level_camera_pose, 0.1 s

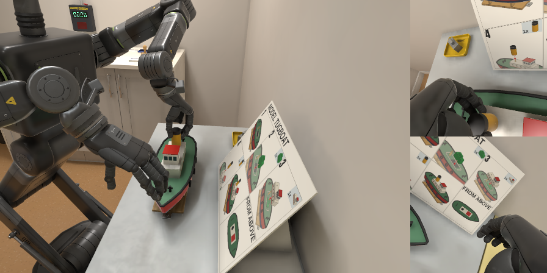R -125 339 394, 0 100 0, 100 0 -5, 82, tips 15 -2 124, 21 95 125, 4 95 125, -12 96 122, -28 96 106. L -77 391 702, -21 96 -15, -76 -26 -59, 25, tips 16 -27 124, 24 -67 125, 6 -67 125, -10 -40 63, -21 -39 57. Base. Camera 552, 2 49 87, 100 -3 0
R469585349500600500600500495082t500500500i500500500m500500500r500500500l500500500 L481598426479596485424474441025t500500500i500500500m500500500r500500500l500500500 B500500500

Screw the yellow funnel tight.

L481598425474596497404474489010t500489497i500506499m500507498r500500497l501499498
